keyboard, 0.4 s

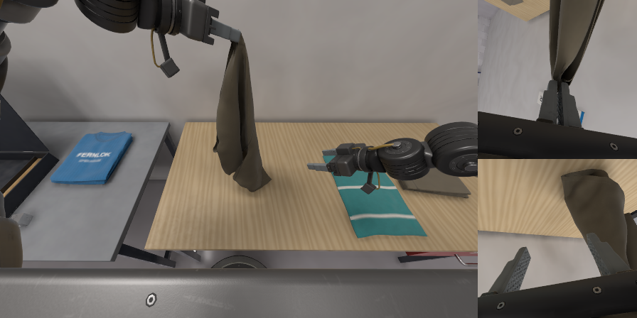R 274 429 334, -45 70 55, -77 1 -64, 80. L -13 102 414, 76 38 53, -58 0 82, 4. Base. Head 0 52. Camera 1497, 0 79 62, 100 0 0

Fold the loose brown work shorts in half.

L> a5 s5 k2 e6 j6 x2
